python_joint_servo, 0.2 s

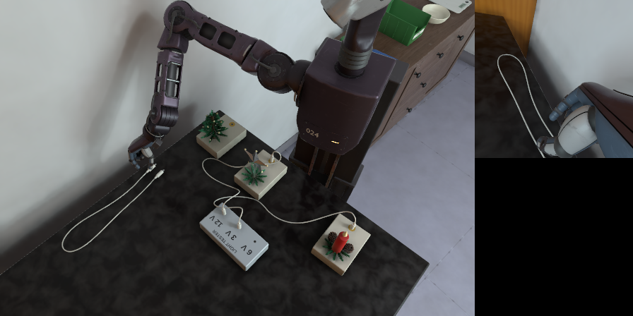R joints 47 103 -86 120 31 -45 125, 334 -471 1128, 24 21 -95, 41 -91 -10, 15, tips 13 20 105, 13 59 105, 6 36 62, -8 34 55, -18 33 50. Torso joints 926. Base. Camera 735 93 2071, -50 -28 -82, -50 87 0
arm.servo_j([0.817, 1.796, -1.498, 2.088, 0.539, -0.782, 2.189])
arm.gripper.move(0.015)
arm.move_thumb(0.013, 0.020, 0.105)
arm.move_index(0.013, 0.059, 0.105)
arm.move_middle(0.006, 0.036, 0.062)
arm.move_ring(-0.008, 0.034, 0.055)
arm.move_little(-0.018, 0.033, 0.050)
torso.move(0.926)
base.move(0.000, 0.000, 0.000)

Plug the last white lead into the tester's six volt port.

arm.servo_j([0.809, 1.766, -1.531, 2.129, 0.502, -0.960, 2.346])
arm.move_index(0.013, 0.060, 0.105)
arm.move_ring(-0.008, 0.034, 0.056)
arm.move_little(-0.017, 0.033, 0.049)
